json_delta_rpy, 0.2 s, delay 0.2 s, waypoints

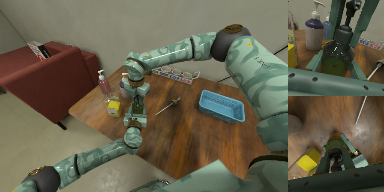R 504 -115 133, -2 1 -100, -74 -67 1, 29. L 513 -118 72, 90 -42 -13, -43 -90 0, 62. Base. Head -20 48. Camera 168 -27 555, 63 -23 -74, -34 -94 0

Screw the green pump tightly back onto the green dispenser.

{"right": {"position": {"x": 0.1, "y": 1.2, "z": 0.9}, "rotation": {"roll": -0.6, "pitch": -0.4, "yaw": -26.2}, "grip": 0.20}, "left": {"position": {"x": -0.2, "y": -0.5, "z": 0.1}, "rotation": {"roll": 1.1, "pitch": -0.5, "yaw": 0.4}, "grip": 0.52}, "base": {"forward": -0.5, "left": -0.4, "turn_left": 0.0}, "head": {"pan": 0.2, "tilt": 0.0}}
